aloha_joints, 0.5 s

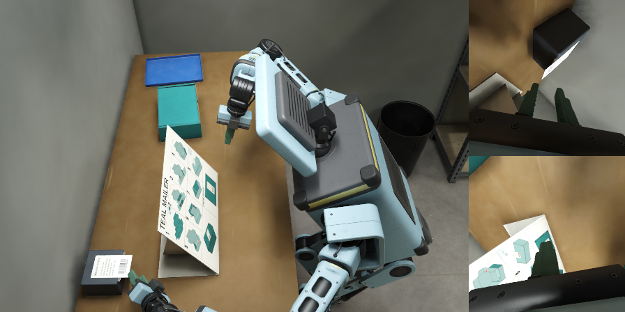R joints 145 53 -82 127 -75 89 -11, 420 -177 182, 26 17 -95, -97 5 -26, 0. L joints 110 61 -77 79 -37 43 -126, 673 308 110, 53 -77 -34, 57 3 82, 30. Torso joints 340. Base. Camera 332 948 1323, 4 -68 -74, -100 -2 -4
[1.917, 1.069, -1.352, 1.375, -0.648, 0.754, -2.203, 0.27, 2.532, 0.921, -1.434, 2.225, -1.311, 1.551, -0.196, 0.00, 0.340, 0.000, 0.000, 0.000]

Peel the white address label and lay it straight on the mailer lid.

[1.908, 1.056, -1.344, 1.369, -0.662, 0.748, -2.194, 0.27, 2.530, 0.921, -1.434, 2.225, -1.313, 1.550, -0.196, 0.00, 0.340, 0.000, 0.000, 0.000]
